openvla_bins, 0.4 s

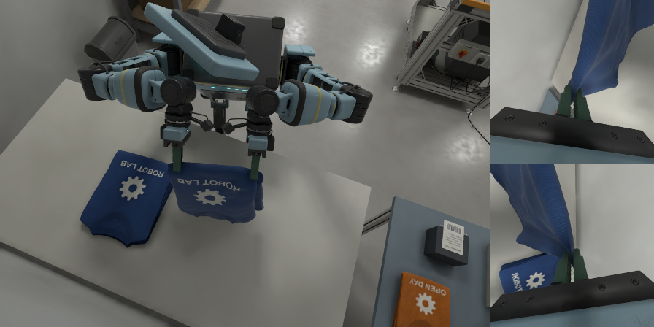R -192 6 821, -10 92 38, -4 38 -92, 7. L 25 28 821, -8 91 40, 3 -40 92, 7. Base. Camera 1159, 4 -42 -91

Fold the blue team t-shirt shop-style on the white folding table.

128 128 128 128 128 128 14 128 128 128 128 128 128 15 109 90 98
